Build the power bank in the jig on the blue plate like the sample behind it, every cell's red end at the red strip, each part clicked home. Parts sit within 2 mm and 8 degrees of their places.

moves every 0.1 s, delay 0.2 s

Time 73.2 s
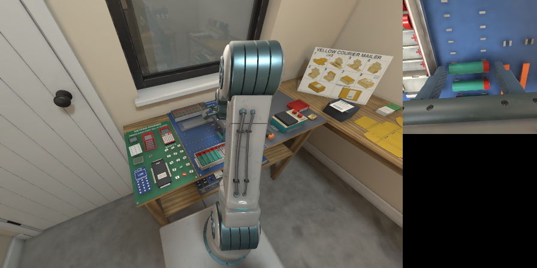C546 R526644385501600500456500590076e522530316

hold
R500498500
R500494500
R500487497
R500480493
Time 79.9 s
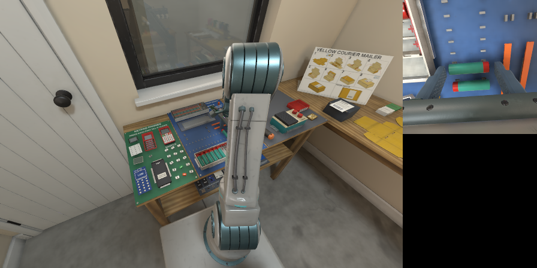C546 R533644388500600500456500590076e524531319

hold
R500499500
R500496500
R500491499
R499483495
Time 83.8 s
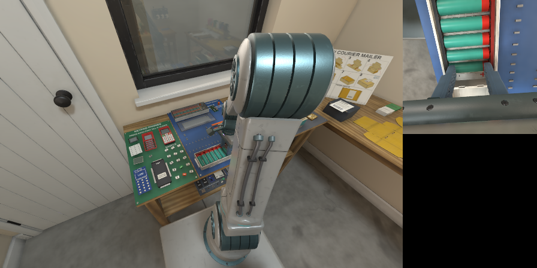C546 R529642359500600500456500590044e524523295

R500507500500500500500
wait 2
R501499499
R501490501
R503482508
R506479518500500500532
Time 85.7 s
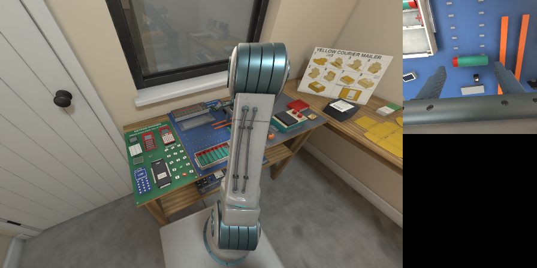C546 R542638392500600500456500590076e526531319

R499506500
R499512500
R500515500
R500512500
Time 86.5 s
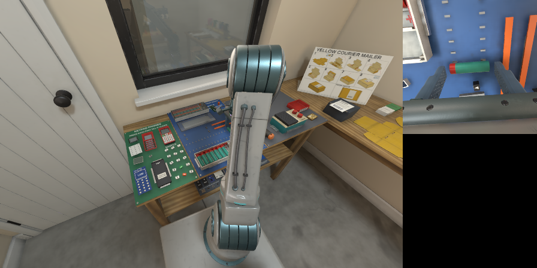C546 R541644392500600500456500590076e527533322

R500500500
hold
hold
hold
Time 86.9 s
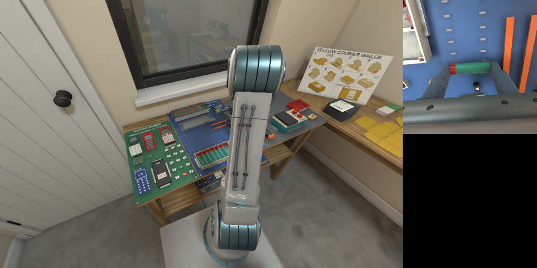C546 R541644392500600500456500590064e527533322

hold
R500499500
R500496500
R500492500
R500487498500506500500
R499485496500513500500
R498484492500526500500
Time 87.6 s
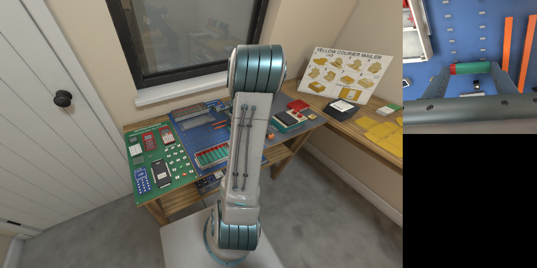C546 R541641392500600500459500591064e526532321

R497485488500538500500
R496486483500546500500
R496489480500550500500
R495492478499553500500
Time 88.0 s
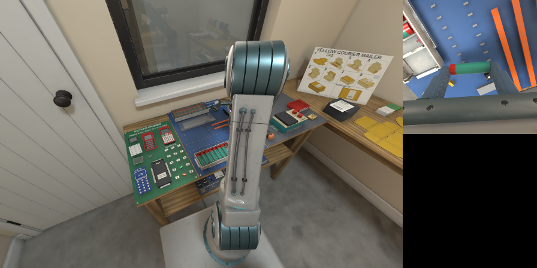C546 R540635387500600500507500600064e523529314

R495494477499554500500
R495496476499554500500
R495498476500553500500
R495499477500553500500
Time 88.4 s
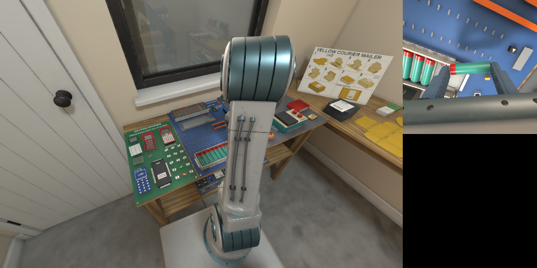C546 R538632378500600500574500567064e521526305

R495500478500554500500
R495501479499554500500
R495503480499553501500
R496504482500553500500
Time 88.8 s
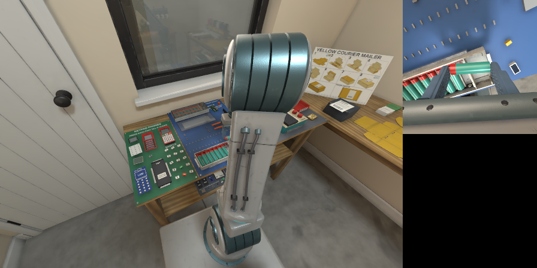C546 R536632368500600500600500497064e521523297

R497505485500553500500
R497506489500550500500
R498507493500545500500
R499505496500533500500
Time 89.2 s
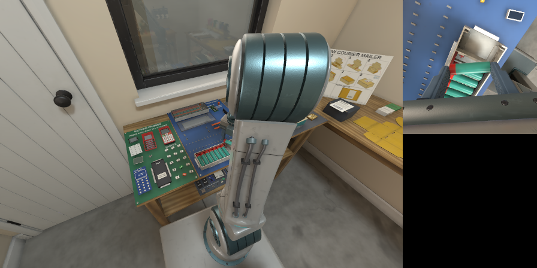C546 R534635362500600500566500425064e521522293

R500504498500521501500
R500502500500510501500
hold
hold
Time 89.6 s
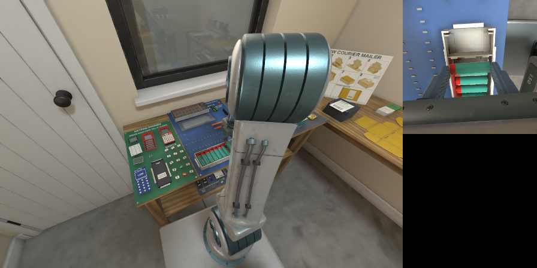C546 R534636361499600500544501410064e521522293

hold
R501504500
R501508500
R501509499500501500500
R500508499
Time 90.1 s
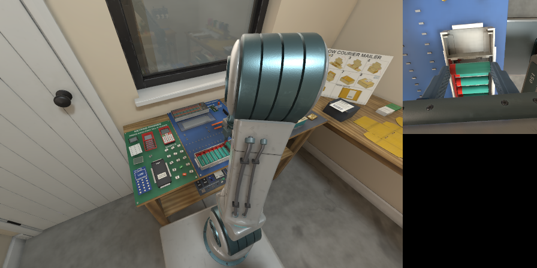C546 R534638361499600500543501410064e521523294

R500506500e494501506
R500504501500500500510e494501505
R500502500500500500507e497501502
Re500501500
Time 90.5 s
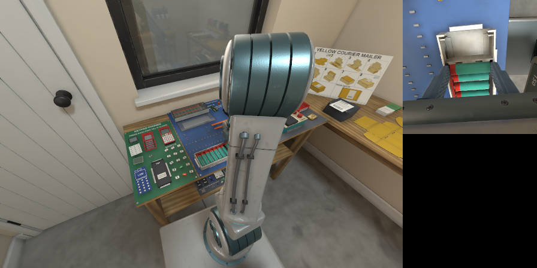C546 R534641361499600501543501410069e519523297

R500500500
hold
R500500500500500499473
hold
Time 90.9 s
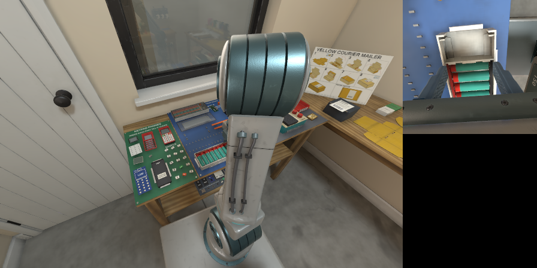C546 R535641361499600501543501410071e519523297

hold
hold
R499501500
R497502499
R497505498
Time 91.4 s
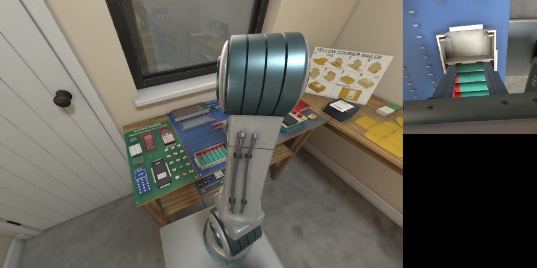C546 R535641361500600501543501410044e519523297

R498507499500499499500
R500507500
R500507500
hold
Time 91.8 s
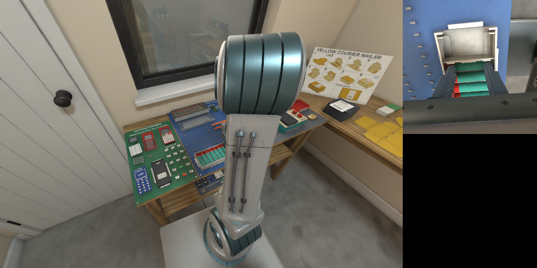C546 R534642361501600501543500410044e518523298

hold
R500504500
R500500500
R500493500
R500487503499500501500
R500483520499500502500
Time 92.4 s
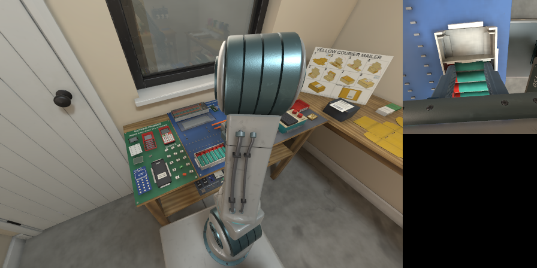C546 R534642360501600500543500410044e519523296

R500485539499500503486
R499490550498500503500
R499495553498500503500
R499499554499500504500
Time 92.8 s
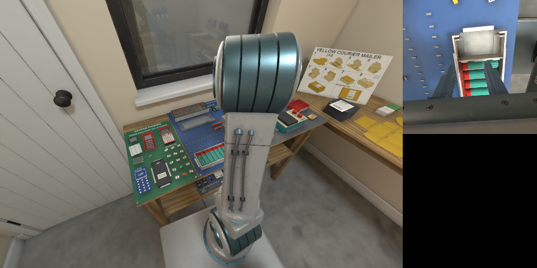C546 R534636371498600499543500410030e516526305

R499501553499500504500
R499502550499500504500
R498505545499500503500
R498507531499500503500
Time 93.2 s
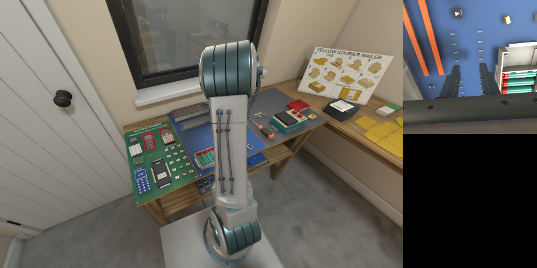C546 R533635393493600496543500410030e513535324

R498508517499500503500
R499506506
R499505502500500501500
hold
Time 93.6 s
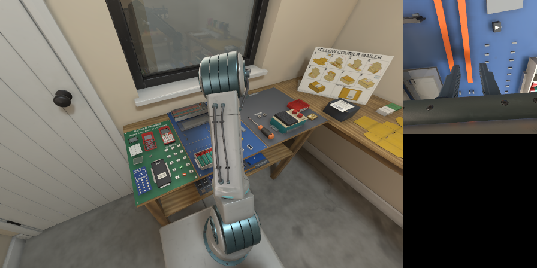C546 R532638404488599494543499410030e514541333

hold
hold
R502506500500500501492
R503513501
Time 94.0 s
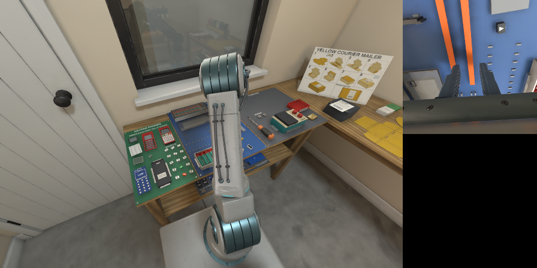C546 R532639404488599494543500410030e514541333

R502515500
R500512500501500500500
R499508499
R499506500
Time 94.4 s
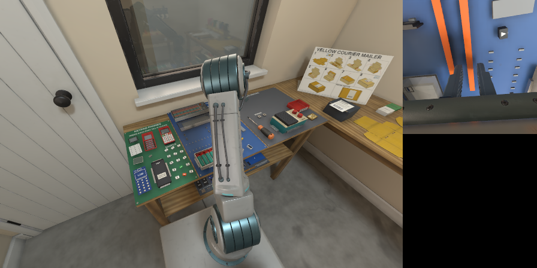C546 R533644404487599494543500410022e514543336

R499503500
R500501500
R501500500500500500478
hold
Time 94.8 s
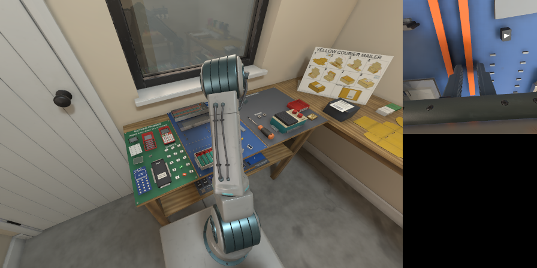C546 R533646405487599495543501410022e514543336

R500500500
hold
hold
R500496500
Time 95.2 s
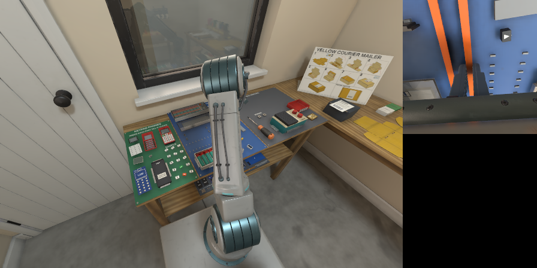C546 R533646405487599495543501410009e514543336

R500491499
R499484491
R496480480
R491480466
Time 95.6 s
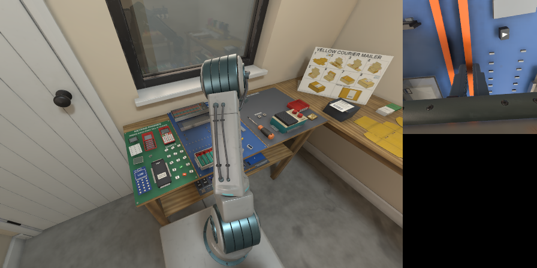C546 R532642402487599495543501410009e514541334

R486485456
R483490450
R483493449
R483496449
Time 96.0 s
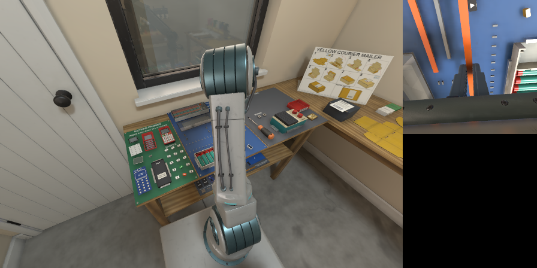C546 R528636387487599495543501410009e514531318

R483498449
R483500449
R483502449
R483504452
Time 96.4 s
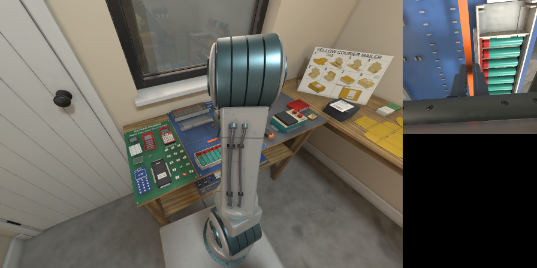C546 R520635366487599495543501410009e517524298

R484505457
R488507470
R493508483
R497507493
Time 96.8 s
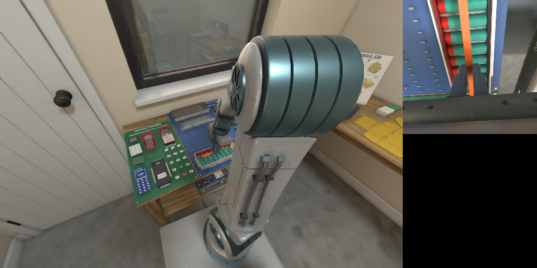C546 R514637348487599495543501410009e523521285

R499504498
R500502500
hold
hold
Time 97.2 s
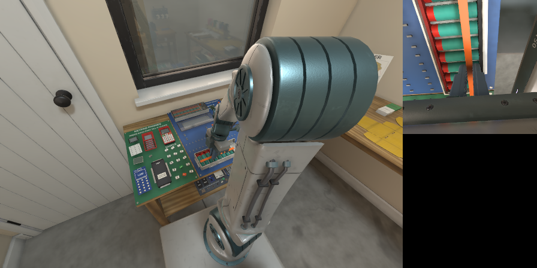C546 R513639346487599495543501410009e523521284

hold
R500502500
R499504500
R499505500
R500504500
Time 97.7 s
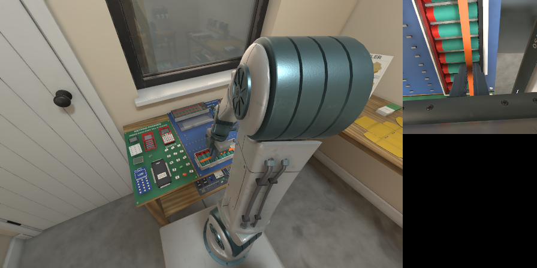C546 R513640346487599495543501410009e523521285

R499503499
R498502499
R498502499
R499502500
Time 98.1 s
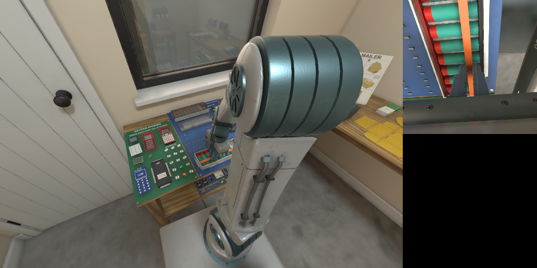C546 R513641346487599495543501410009e522521286

R499504500
R499505500
R499505499
R499506499
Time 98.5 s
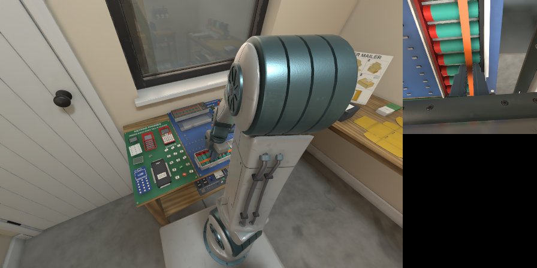C546 R513642346487599495543501410009e521521287

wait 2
R499503499
R499500499
hold
R499500499500500500510
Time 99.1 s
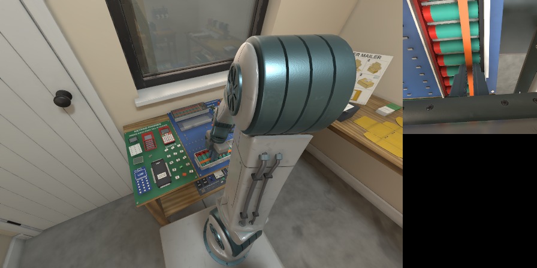C546 R513642346487599495543501410009e522521287

R499500499500500500507
hold
hold
R500499500
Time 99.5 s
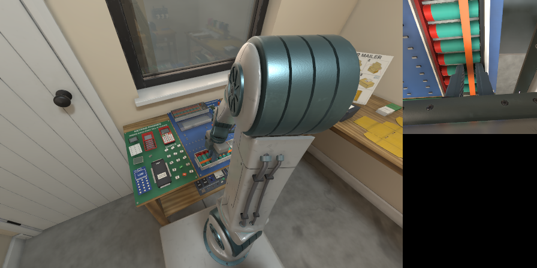C546 R512642346487599495543501410016e522521286

R501494501
R502489503
R505487514
R508488528500500500514
R511491542
